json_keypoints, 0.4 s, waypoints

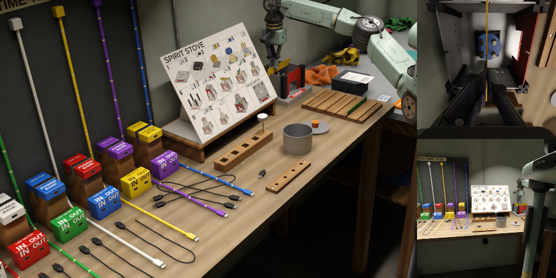R 870 -20 997, 0 1 -100, -98 -18 0, 1. Base. Camera -417 1284 1703, 70 -52 -49, -63 -78 -8
{"arm": {"points": [870.2, -20.8, 1117.4, 880.3, -18.3, 997.4, 859.6, -22.1, 997.4]}, "base": [0.0, 0.0, 0.000]}

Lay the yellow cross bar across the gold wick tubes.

{"arm": {"points": [870.3, -20.9, 1108.1, 879.8, -18.4, 988.1, 860.1, -22.0, 988.2]}, "base": [0.1, 0.0, 0.000]}
